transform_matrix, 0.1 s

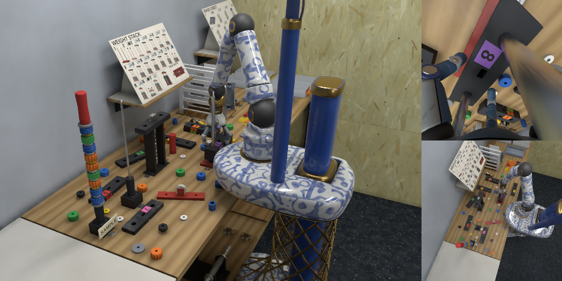R 339 -168 82, 2 1 -100, 100 6 2, 87, tips 0 -54 147, 44 26 146, -43 25 146. Base. Camera -392 1320 955, 40 -79 -46, -89 -45 0
matrix: -0.063 0.998 0.020 0.339 0.998 0.063 0.006 -0.168 0.005 0.021 -1.000 0.082; gripper: 0.087; thumb: 0.000 -0.054 0.147; index: 0.044 0.026 0.146; middle: -0.043 0.025 0.146
base: 0.000 0.000 0.000

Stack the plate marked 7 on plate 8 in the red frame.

gripper: 0.085; thumb: 0.000 -0.050 0.147; index: 0.044 0.025 0.147; middle: -0.044 0.025 0.146
